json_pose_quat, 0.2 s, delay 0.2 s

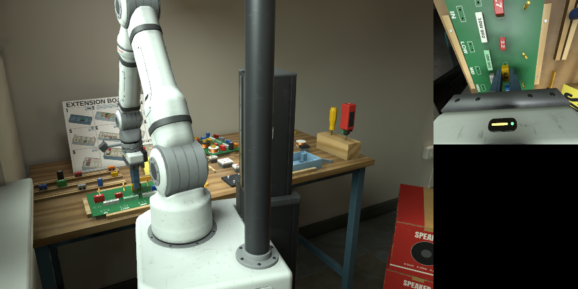R 166 -375 48, 0 1 -100, 22 -98 -1, 14. Base. Camera 142 766 544, -21 -93 -31, -97 23 -2
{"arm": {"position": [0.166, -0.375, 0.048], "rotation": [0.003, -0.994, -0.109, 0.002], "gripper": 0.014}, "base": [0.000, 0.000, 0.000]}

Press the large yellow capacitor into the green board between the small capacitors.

{"arm": {"position": [0.166, -0.375, 0.045], "gripper": 0.000}}
